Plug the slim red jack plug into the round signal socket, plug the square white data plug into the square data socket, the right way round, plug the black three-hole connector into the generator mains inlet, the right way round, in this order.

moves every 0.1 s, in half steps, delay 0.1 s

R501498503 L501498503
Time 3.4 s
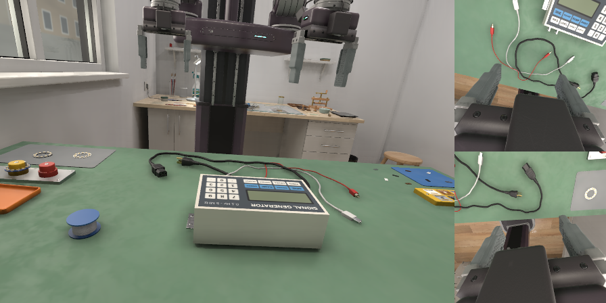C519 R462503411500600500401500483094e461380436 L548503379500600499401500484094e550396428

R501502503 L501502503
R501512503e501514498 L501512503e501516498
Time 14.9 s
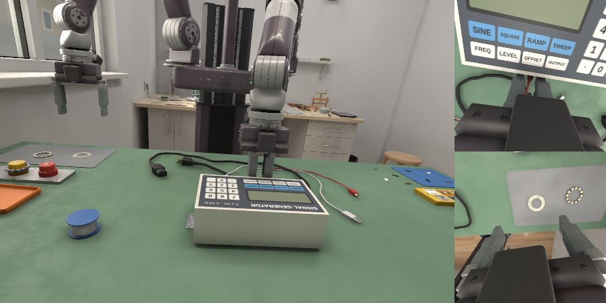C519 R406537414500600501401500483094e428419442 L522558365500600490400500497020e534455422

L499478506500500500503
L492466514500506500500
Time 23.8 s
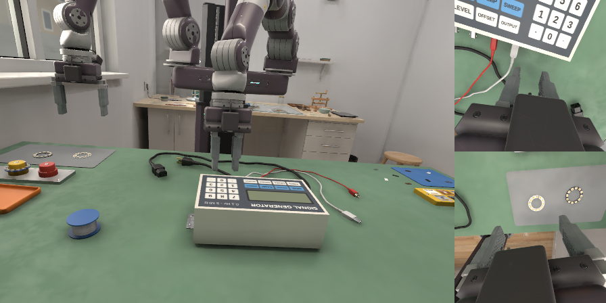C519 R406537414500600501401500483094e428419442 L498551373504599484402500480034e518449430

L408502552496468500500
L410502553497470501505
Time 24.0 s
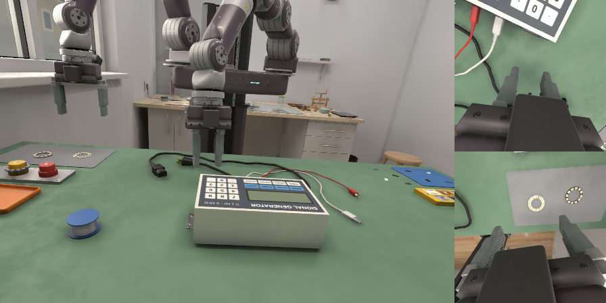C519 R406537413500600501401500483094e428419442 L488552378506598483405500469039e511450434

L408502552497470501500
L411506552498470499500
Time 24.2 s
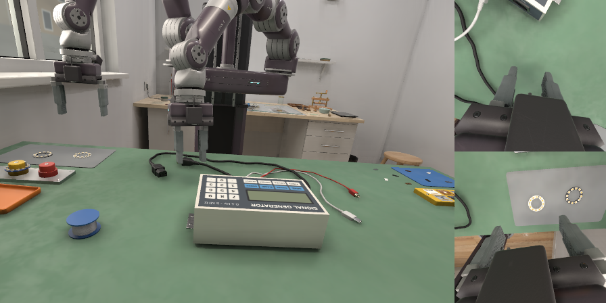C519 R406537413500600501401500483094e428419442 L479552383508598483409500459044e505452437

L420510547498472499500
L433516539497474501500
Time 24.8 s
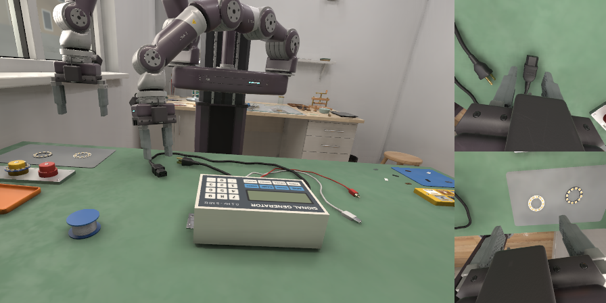C519 R406537413500600501401500483094e428419442 L460556393513598483421500439044e495462443

hold
hold
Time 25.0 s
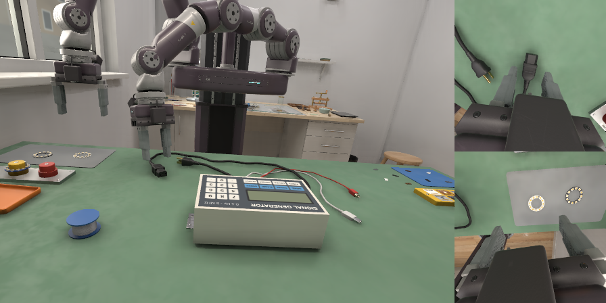C519 R406537413500600501401500483094e428419442 L460556394512598484421500439044e495462443

L502504501
L501512503500500500497
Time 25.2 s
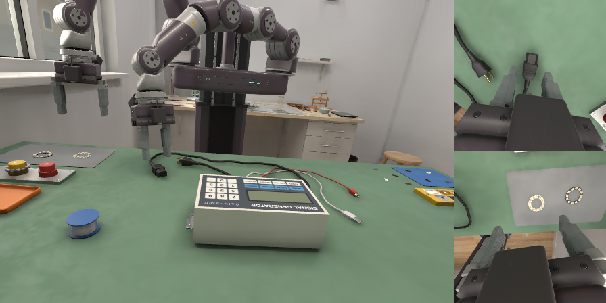C519 R406537414500600501401500483094e428419442 L460556394512598484421500439044e495462443

L503522504
L503528504
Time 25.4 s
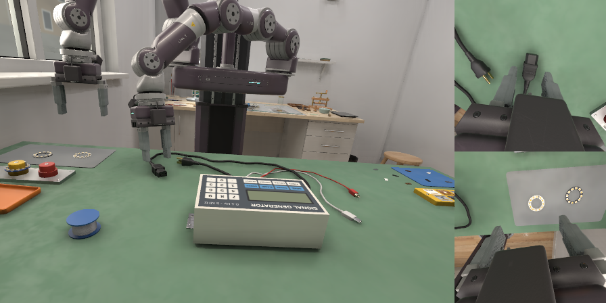C519 R406537414500600501401500483094e428419442 L460558394513598484421500439041e495464443

L501532503
L501528503
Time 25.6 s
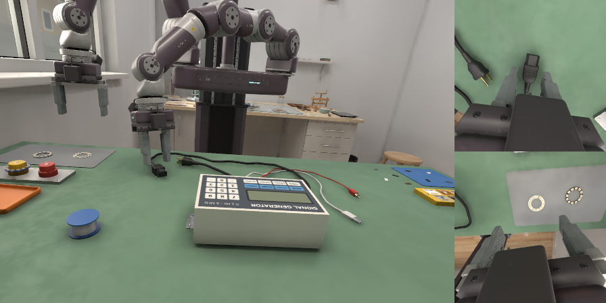C519 R406537413500600501401500483094e428419442 L460562394513598484421500439041e494467443

L501520503
L502510501
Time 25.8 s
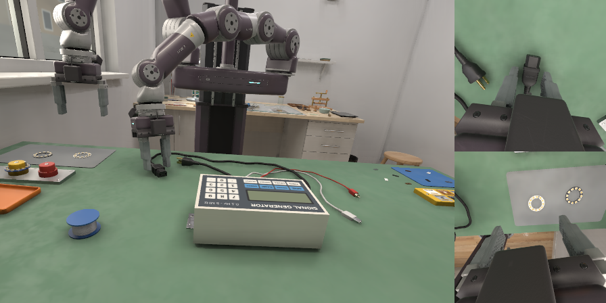C519 R406537413500600501401500483094e428419442 L460565394513598484421500439041e494470443

hold
hold
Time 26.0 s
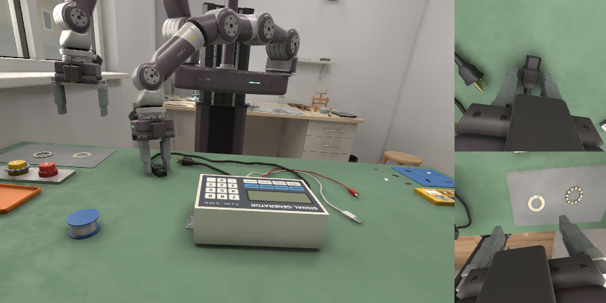C519 R406537413500600501401500483094e428419442 L460566394513598484421500439041e494470443

L501498503500500500460
hold
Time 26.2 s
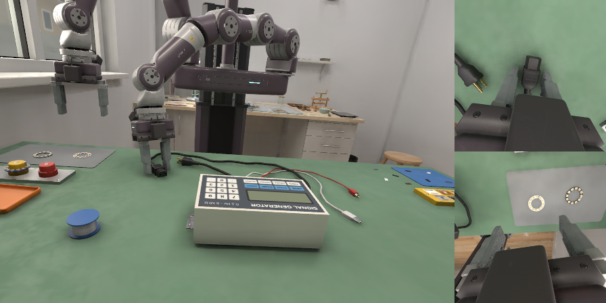C519 R406537413500600501401500483094e428419442 L460566394512598484421500439036e494470443

hold
hold
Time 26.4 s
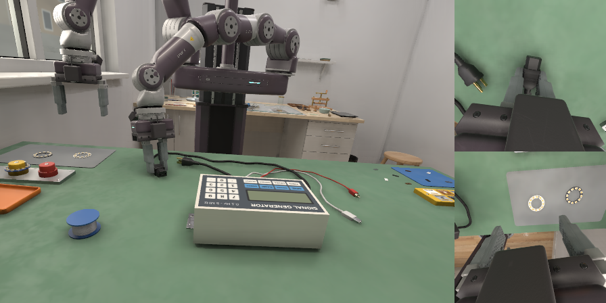C519 R406537414500600501401500483094e428419442 L460566394513598484421500439025e494470443

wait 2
L507488499500502500500
L518480496500506500500
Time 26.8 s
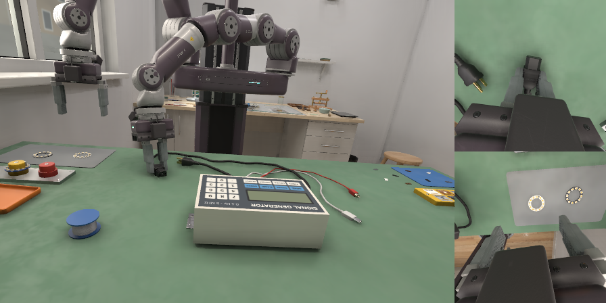C519 R406537413500600501401500483094e428419442 L460565394513598484420500439025e495470443

L536470488500514500500
L553470481500522500500
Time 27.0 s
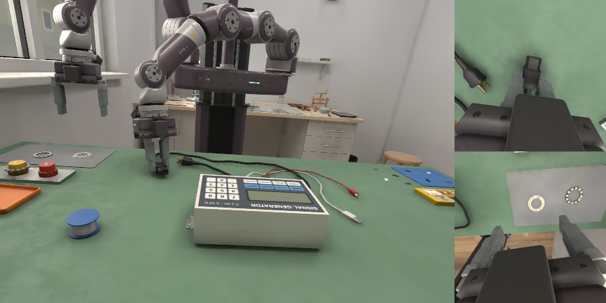C519 R406537413500600501401500483094e428419442 L463563392512598483418500443025e496465442

L572476473500530500500
L582486470501534498500
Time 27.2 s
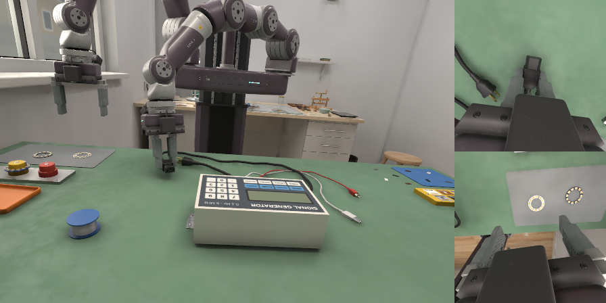C519 R406537414500600501401500483094e428419442 L470560389509598482412499452025e500459439

L588492468501536498500
L589494466498536499500
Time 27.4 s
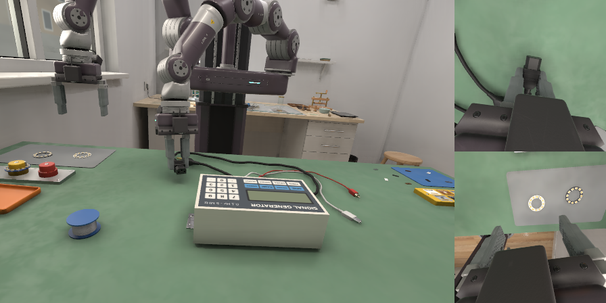C519 R406537413500600501401500483094e428419442 L479559386507598481407500464025e505455437

L589492466498536499500
L584492466500536500500
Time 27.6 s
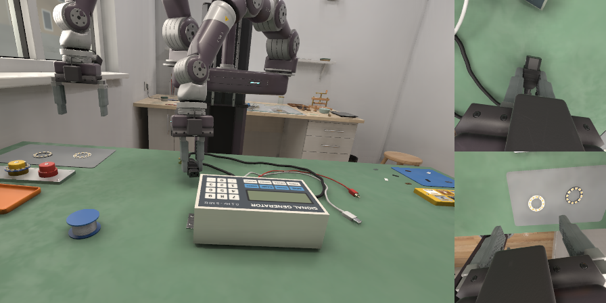C519 R406537413500600501401500483094e428419442 L488559382505598479403500476025e511451434

L571494461500532500500
L556496455500526500500
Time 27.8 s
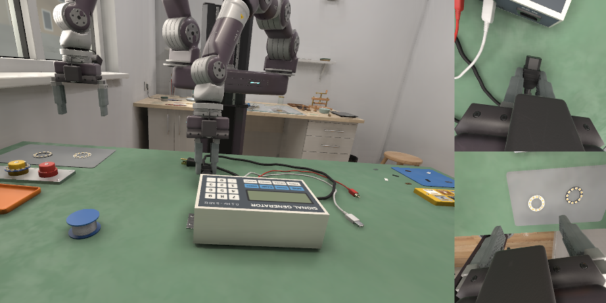C519 R406537414500600501401500483094e428419442 L496558378502598479401499488025e517450431

L531496460499516497500
L512496470498508499500
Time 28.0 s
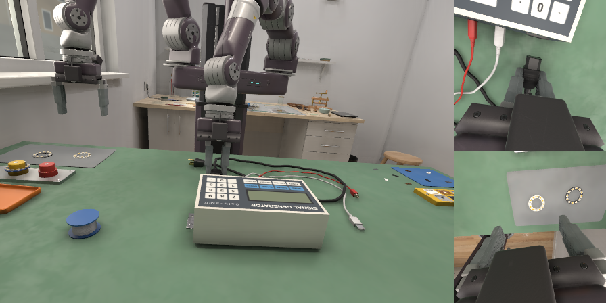C519 R406537413500600501401500483094e428419442 L500558374501598479400500495025e520451429

hold
hold
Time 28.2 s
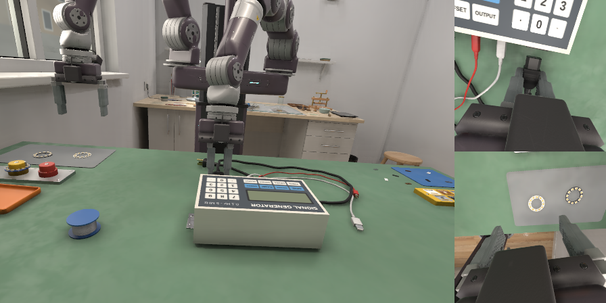C519 R406537413500600501401500483094e428419442 L500558371501598479400500496025e520452428

hold
L502498501
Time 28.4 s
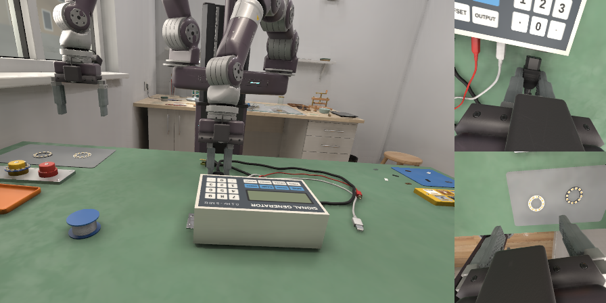C519 R406537414500600501401500483094e428419442 L500558372501598478400500496025e520452428

L502498501
hold
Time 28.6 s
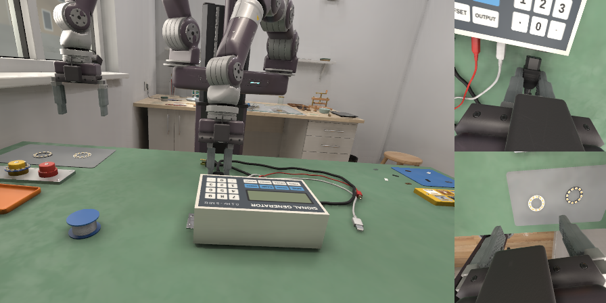C519 R406537413500600501401500483094e428419442 L500558371501598478400500496025e520452428

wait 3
L502498501
L502500496
